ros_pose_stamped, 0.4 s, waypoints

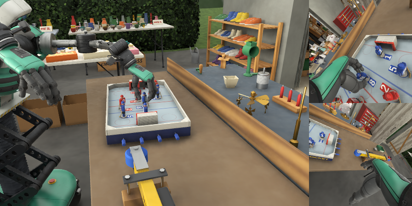R 457 -404 228, 0 0 -100, 97 -25 0, 96, tips 15 -12 123, 21 106 124, 4 106 125, -13 107 122, -28 104 102. L 691 -56 84, 1 0 -100, -96 27 -1, 27, tips 14 -25 124, 24 -68 125, 6 -68 125, -10 -41 60, -22 -39 55. Base. Camera 834 -1010 468, -10 91 -39, 100 9 -3
right_pose: {position: {x: 0.4571, y: -0.4041, z: 0.2276}, orientation: {x: -0.791, y: -0.612, z: 0.001, w: 0.002}}
right_gripper: {position: 0.0960}
right_thumb: {thumb_x: 0.0150, thumb_y: -0.0120, thumb_z: 0.1231}
right_index: {index_x: 0.0211, index_y: 0.1057, index_z: 0.1242}
right_middle: {middle_x: 0.0040, middle_y: 0.1063, middle_z: 0.1253}
right_ring: {ring_x: -0.0125, ring_y: 0.1067, ring_z: 0.1216}
right_little: {little_x: -0.0281, little_y: 0.1044, little_z: 0.1022}
left_pose: {position: {x: 0.6913, y: -0.0564, z: 0.0837}, orientation: {x: -0.606, y: 0.796, z: -0.002, w: 0.007}}
left_gripper: {position: 0.0272}
left_thumb: {thumb_x: 0.0144, thumb_y: -0.0254, thumb_z: 0.1244}
left_index: {index_x: 0.0237, index_y: -0.0675, index_z: 0.1252}
left_middle: {middle_x: 0.0059, middle_y: -0.0677, middle_z: 0.1253}
left_ring: {ring_x: -0.0097, ring_y: -0.0412, ring_z: 0.0600}
left_little: {little_x: -0.0216, little_y: -0.0393, little_z: 0.0548}
base: {forward: 0.0000, left: 0.0000, turn_left: 0.000}

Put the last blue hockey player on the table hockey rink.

right_pose: {position: {x: 0.4572, y: -0.4041, z: 0.2274}, orientation: {x: -0.791, y: -0.612, z: 0.001, w: 0.002}}
left_pose: {position: {x: 0.6917, y: -0.0566, z: 0.0879}, orientation: {x: -0.606, y: 0.796, z: -0.003, w: 0.007}}
left_gripper: {position: 0.0280}
left_thumb: {thumb_x: 0.0154, thumb_y: -0.0252, thumb_z: 0.1244}
left_index: {index_x: 0.0236, index_y: -0.0680, index_z: 0.1251}
left_middle: {middle_x: 0.0059, middle_y: -0.0683, middle_z: 0.1253}
left_ring: {ring_x: -0.0097, ring_y: -0.0406, ring_z: 0.0656}
left_little: {little_x: -0.0208, little_y: -0.0392, little_z: 0.0575}
base: {forward: -0.0002, left: 0.0000, turn_left: 0.000}
